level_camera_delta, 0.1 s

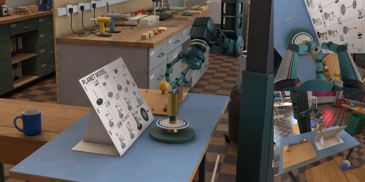R 133 428 1665, -61 79 4, -34 -31 89, 25, tips 0 -24 152, 12 7 149, -21 12 153. Base. Camera 647, 0 27 96, 100 0 0

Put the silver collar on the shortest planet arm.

R500502500500500500485t500507498i500500500m510495496 B500500500
